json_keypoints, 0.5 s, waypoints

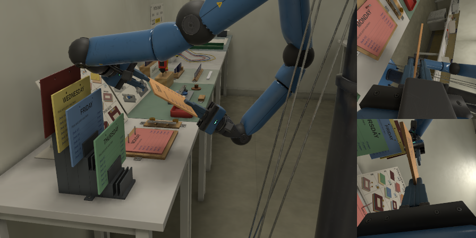R 355 -181 181, 84 12 53, -52 -8 85, 4. L 494 -146 268, -62 -61 -49, -57 -7 82, 16. Base. Camera 415 933 533, -3 -94 -34, -100 3 0
{"right": {"points": [254.0, -195.7, 117.5, 361.2, -179.8, 170.3, 348.5, -181.7, 191.1]}, "left": {"points": [569.1, -73.0, 327.1, 483.8, -147.4, 283.3, 504.7, -144.9, 253.5]}, "base": [0.0, 0.0, 0.000]}

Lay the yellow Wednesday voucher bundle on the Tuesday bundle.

{"right": {"points": [259.1, -215.9, 99.8, 377.7, -218.8, 120.3, 372.5, -219.4, 140.1]}, "left": {"points": [619.2, 8.2, 402.3, 559.1, -59.4, 321.4, 592.4, -61.6, 306.7]}}
